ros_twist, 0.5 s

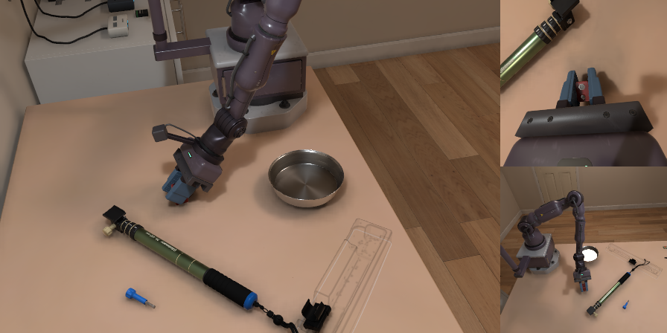R 297 -230 29, 14 -69 -71, -98 -19 0, 17. Camera 1048 -197 730, -74 12 -66, 20 98 -4

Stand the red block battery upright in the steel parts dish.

twist: {linear: {x: 0.001, y: -0.001, z: 0.034}, angular: {x: 0.00, y: 0.00, z: 0.07}}
gripper: {position: 0.000}
